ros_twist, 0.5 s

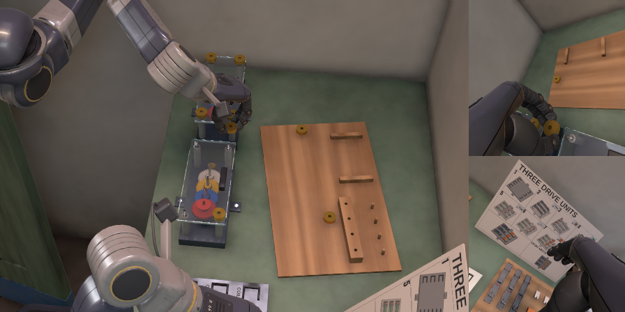R 491 -240 305, 0 0 -100, 100 0 0, 96, tips 15 -12 123, 21 106 124, 4 106 125, -13 107 122, -28 104 102. L 446 295 138, 0 0 -100, -72 -69 0, 17, tips 15 -30 124, 24 -61 126, 6 -63 125, -10 -43 56, -22 -41 52. Base. Camera 523 -634 1166, -5 64 -77, 100 9 1

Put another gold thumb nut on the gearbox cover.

right_twist: {linear: {x: 0.000, y: -0.001, z: 0.000}, angular: {x: 0.00, y: 0.00, z: 0.00}}
right_gripper: {position: 0.096}
right_thumb: {thumb_x: 0.000, thumb_y: 0.000, thumb_z: 0.000}
right_index: {index_x: 0.000, index_y: 0.000, index_z: 0.000}
right_middle: {middle_x: 0.000, middle_y: 0.000, middle_z: 0.000}
right_ring: {ring_x: 0.000, ring_y: 0.000, ring_z: 0.000}
right_little: {little_x: 0.000, little_y: 0.000, little_z: 0.000}
left_twist: {linear: {x: -0.008, y: -0.007, z: -0.021}, angular: {x: 0.00, y: -0.01, z: 0.07}}
left_gripper: {position: 0.003}
left_thumb: {thumb_x: 0.000, thumb_y: 0.000, thumb_z: 0.000}
left_index: {index_x: 0.000, index_y: 0.000, index_z: 0.000}
left_middle: {middle_x: 0.000, middle_y: 0.000, middle_z: 0.000}
left_ring: {ring_x: 0.000, ring_y: 0.000, ring_z: 0.000}
left_little: {little_x: 0.000, little_y: 0.000, little_z: 0.000}
cmd_vel: {linear: {x: 0.000, y: 0.000}, angular: {z: 0.000}}
